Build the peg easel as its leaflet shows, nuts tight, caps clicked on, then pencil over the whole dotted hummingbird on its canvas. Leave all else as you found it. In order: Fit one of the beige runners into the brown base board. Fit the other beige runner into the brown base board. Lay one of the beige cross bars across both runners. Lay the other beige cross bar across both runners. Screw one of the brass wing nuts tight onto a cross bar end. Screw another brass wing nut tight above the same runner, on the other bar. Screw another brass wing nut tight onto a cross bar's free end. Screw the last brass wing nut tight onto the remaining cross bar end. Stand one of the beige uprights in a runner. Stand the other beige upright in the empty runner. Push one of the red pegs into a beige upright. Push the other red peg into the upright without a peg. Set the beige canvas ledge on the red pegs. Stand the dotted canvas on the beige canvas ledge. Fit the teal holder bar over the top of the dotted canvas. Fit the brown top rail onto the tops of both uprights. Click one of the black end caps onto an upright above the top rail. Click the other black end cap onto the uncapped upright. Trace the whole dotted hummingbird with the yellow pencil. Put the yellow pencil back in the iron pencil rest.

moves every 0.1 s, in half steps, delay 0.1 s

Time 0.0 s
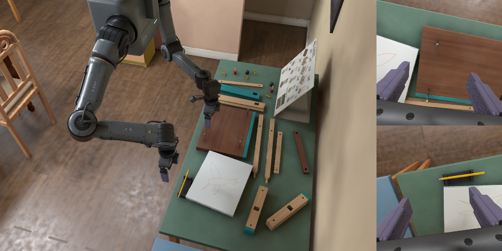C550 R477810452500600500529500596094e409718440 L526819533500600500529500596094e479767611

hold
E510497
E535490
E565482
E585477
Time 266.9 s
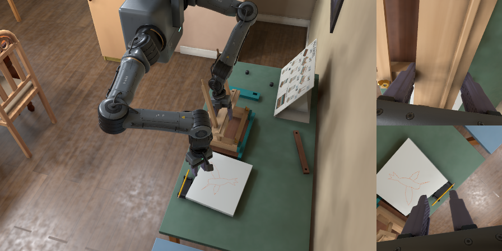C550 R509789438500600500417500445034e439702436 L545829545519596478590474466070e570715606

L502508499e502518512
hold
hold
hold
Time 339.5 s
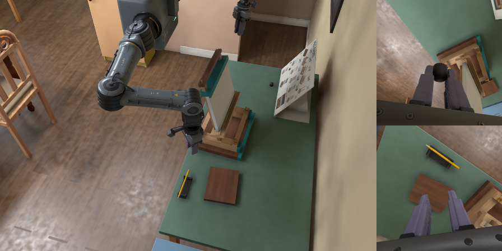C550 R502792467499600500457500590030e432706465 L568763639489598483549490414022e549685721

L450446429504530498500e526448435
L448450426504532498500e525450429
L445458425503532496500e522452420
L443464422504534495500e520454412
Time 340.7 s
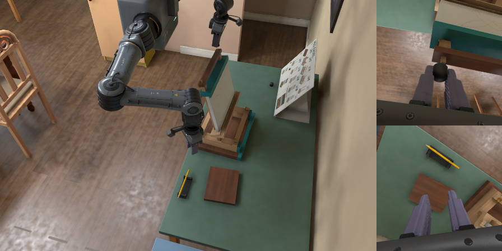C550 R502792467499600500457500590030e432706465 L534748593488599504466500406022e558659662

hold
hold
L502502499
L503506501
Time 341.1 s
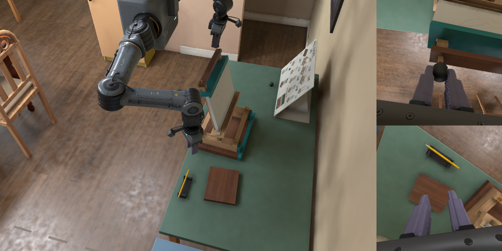C550 R502792467500600500457500590030e432706466 L534748593489599504465500406022e558659660

L505512502
L504514500
L504512498
L502512499
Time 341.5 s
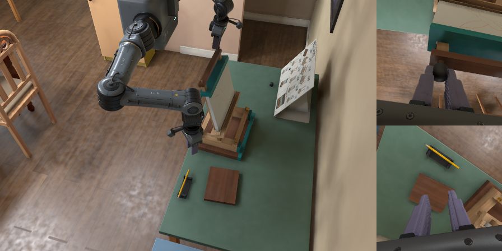C550 R502792467500600500457500590030e432706465 L535751593489599505465500406022e559660660

L503510501
hold
L502502499
hold
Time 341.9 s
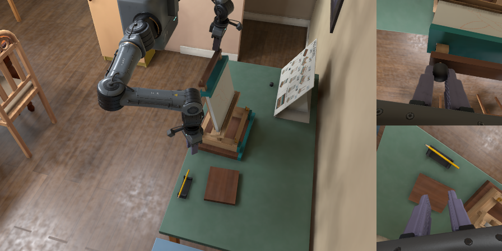C550 R502792467500600500457500590030e432706466 L535752592489599505465500406022e559661659

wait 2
L502500499
L502502499
L502508499
L502510499
L504512500
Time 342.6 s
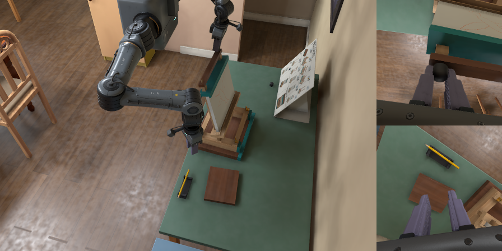C550 R502792467500600500457500590030e432706465 L535754592489599505465500406022e559661659

L504512500
L504514500500500500500
L503516501
hold
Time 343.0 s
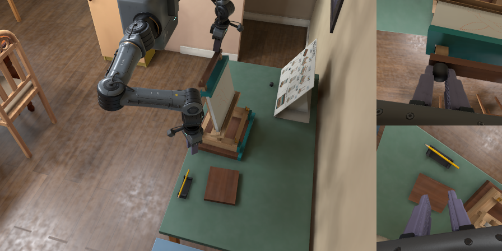C550 R502792467500600500457500590030e432706465 L536754592488599504465500406022e560662659

hold
L503520501
L503524501
L504526503
L504526503
L505526502
hold
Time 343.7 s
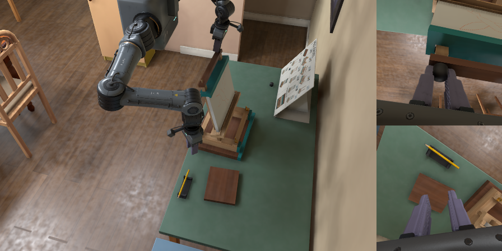C550 R502792467500600500457500590030e432706465 L536754592488599504465500406022e560662659

L504528503499500498500
hold
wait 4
L500506500
L501512502
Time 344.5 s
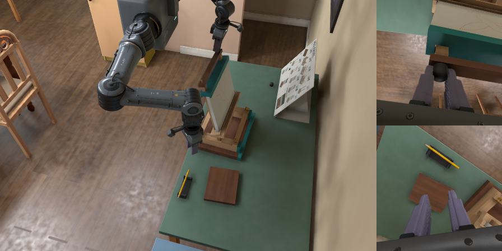C550 R502792467500600500457500590030e432706465 L536754592488599504465500406022e560662659

L499508503
L499502503499500498516
L498500501
L500500500
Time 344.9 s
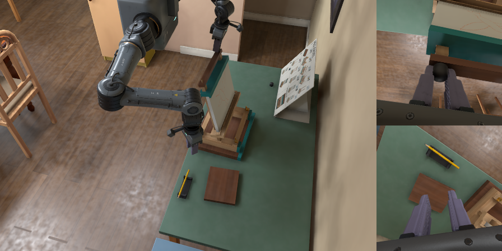C550 R502792467500600500457500590030e432706466 L535754592488599504465500406022e560662659

hold
hold
hold
L500498500
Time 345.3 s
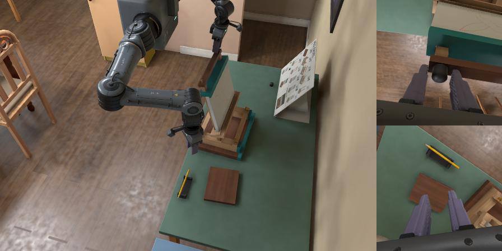C550 R502791467500600500457500590030e432706466 L535754592489599504465500406038e560662659

L502484499
L504468500
L515450506
L526438513502494499500e472454529
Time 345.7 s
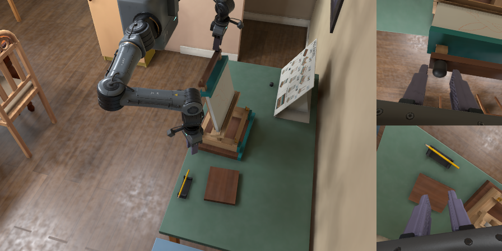C550 R502791467500600500457500590030e432706466 L536749592489599504465500406038e559660660

L537450521503474496500e468452538
L544470526502454492500e481474540
L549486530501444490500e494492540
L549494530501442490510e488486536
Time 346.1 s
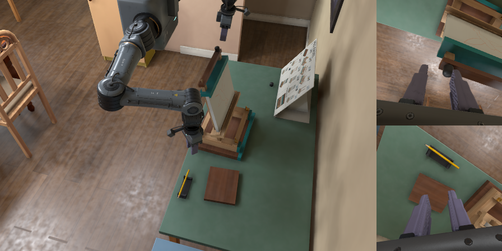C550 R502792467500600500457500590030e432706466 L545739597492600503488502401038e554653668

L552502533501442490500e490490535
L556506535499442489500e497504536
L559512536499442489500
L562518539498442492500
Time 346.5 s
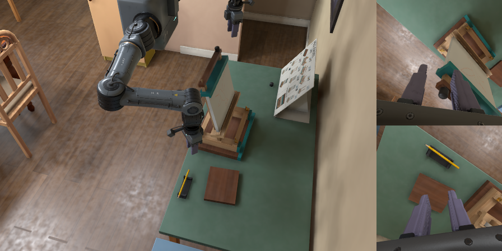C550 R502792467500600500457500590030e432706466 L557740605499600500533501405047e552651676

L563526541498442492500
L566532541497442490500
L567538543495444491500e509528538
L568544545493444492500e509532538
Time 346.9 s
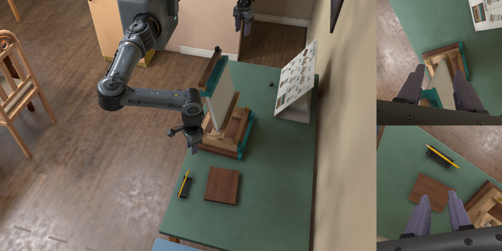C550 R502792467500600500457500590030e432706466 L571746614505600499570495429048e555657684

L570550544492444490500e511538537
L570556544491442491500e513544536
L570562544492444493500e512546534
L568568545490444494500e512550530
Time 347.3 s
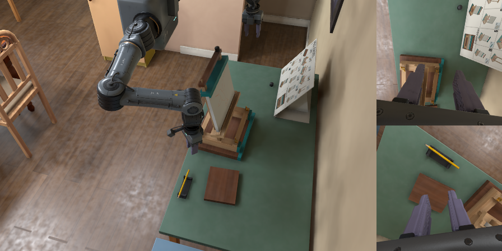C550 R502791467500600500457500590030e432705466 L586757624512599496593488466048e557666693

L566574541489446492500e511550528
L563578541489448492500
L560580538488448495500
L556584535488450495500
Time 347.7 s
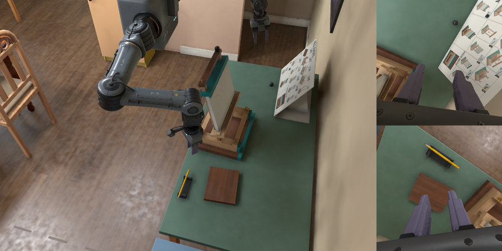C550 R502792467500600500457500590030e432706466 L601774633518598495598482507048e560677699

L552588533488452495500e509572520
L550590529485452494500
L547592527485454494500
L544594526486456496500
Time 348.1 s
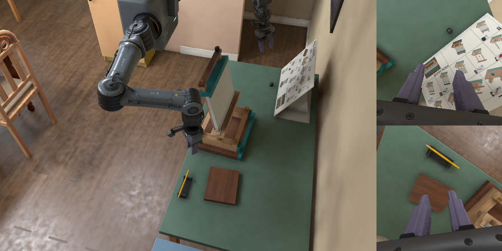C550 R502792467500600500457500590030e432706466 L612794640524597493588482545048e562692702

L538598523486458496500
L536598519485460497500e505558493
L532600517485460497500
L528600514485460497500
